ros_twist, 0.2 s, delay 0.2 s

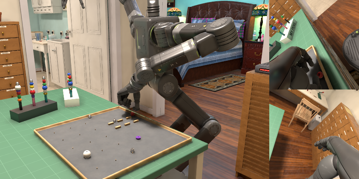R 415 -369 480, 0 0 -100, 100 0 0, 96, tips 15 -12 123, 21 106 124, 4 106 125, -13 107 122, -28 104 102. L 232 342 30, 0 0 -100, -42 91 0, 13, tips 17 -27 106, 17 -67 108, 6 -44 74, -10 -40 66, -22 -39 60. Base. Camera 479 1350 423, -24 -93 -28, -97 26 -1

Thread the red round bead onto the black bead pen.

right_twist: {linear: {x: 0.002, y: -0.001, z: -0.001}, angular: {x: 0.00, y: 0.00, z: 0.00}}
right_gripper: {position: 0.096}
right_thumb: {thumb_x: 0.000, thumb_y: 0.000, thumb_z: 0.000}
right_index: {index_x: 0.000, index_y: 0.000, index_z: 0.000}
right_middle: {middle_x: 0.000, middle_y: 0.000, middle_z: 0.000}
right_ring: {ring_x: 0.000, ring_y: 0.000, ring_z: 0.000}
right_little: {little_x: 0.000, little_y: 0.000, little_z: 0.000}
left_twist: {linear: {x: 0.000, y: 0.000, z: 0.000}, angular: {x: 0.00, y: 0.00, z: 0.00}}
left_gripper: {position: 0.013}
left_thumb: {thumb_x: 0.000, thumb_y: 0.000, thumb_z: 0.000}
left_index: {index_x: 0.000, index_y: 0.000, index_z: 0.000}
left_middle: {middle_x: 0.000, middle_y: 0.000, middle_z: 0.000}
left_ring: {ring_x: 0.000, ring_y: 0.000, ring_z: 0.000}
left_little: {little_x: 0.000, little_y: 0.000, little_z: 0.000}
cmd_vel: {linear: {x: 0.000, y: 0.000}, angular: {z: 0.00}}
